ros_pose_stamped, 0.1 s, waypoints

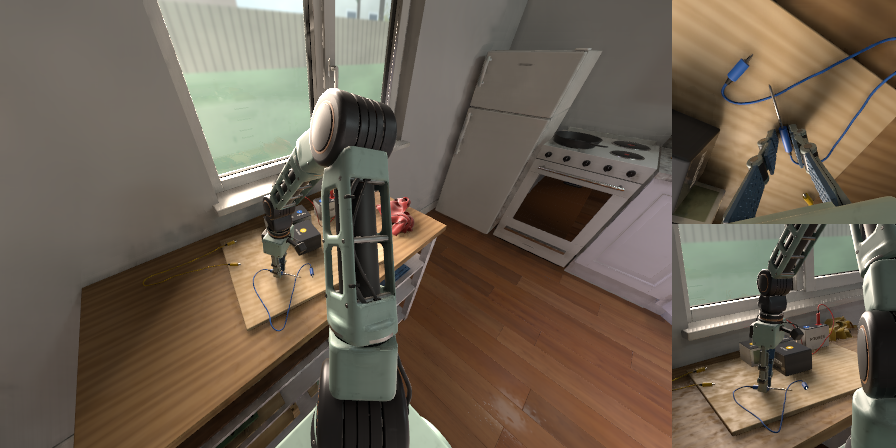R 505 -106 35, 14 9 -99, -57 82 -1, 25. Base. Camera -15 79 640, 60 -51 -62, -65 -76 0
pose: {position: {x: 0.5052, y: -0.1058, z: 0.0349}, orientation: {x: -0.299, y: 0.950, z: 0.021, w: 0.082}}
gripper: {position: 0.0255}
base: {forward: 0.0000, left: 0.0000, turn_left: 0.000}

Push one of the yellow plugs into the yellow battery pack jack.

pose: {position: {x: 0.5117, y: -0.0982, z: 0.0749}, orientation: {x: -0.299, y: 0.951, z: 0.026, w: 0.080}}
gripper: {position: 0.0260}
base: {forward: -0.0001, left: -0.0001, turn_left: 0.000}
